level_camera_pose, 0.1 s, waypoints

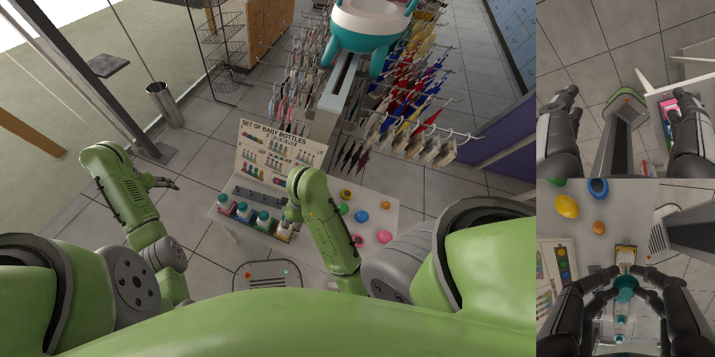R 89 613 193, 0 100 0, -31 0 -95, 12, tips 19 -15 145, 18 13 145, -18 19 146, -18 -18 146. L -425 630 279, 0 100 0, 69 0 72, 126, tips 18 74 147, 18 -74 147, -18 -74 147, -18 74 147. Base. Camera 846, 0 87 50, 100 0 0
R522653298500600500469500405012t500500500i500500500m500500500r500500500 L394658320500600500569500572126t500500500i500500500m500500500r500500500 B500500500

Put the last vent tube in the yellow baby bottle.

R522666298500600500469500405013m500493499r500506499
